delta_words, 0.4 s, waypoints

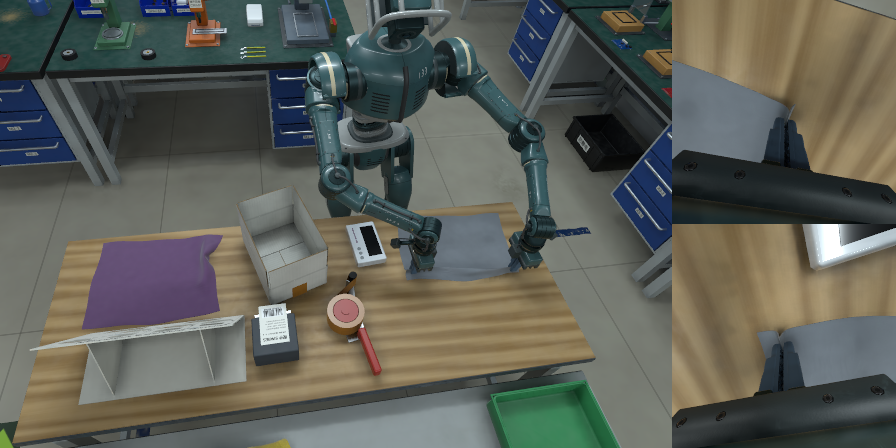R 311 1148 722, -2 100 0, -18 -1 98, 2. L 633 1133 733, 0 100 0, 16 0 -99, 3. Base. Camera 1167, 4 79 61, 100 -5 0

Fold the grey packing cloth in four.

R up 15 close 2 L right 0 open 3 B500500500
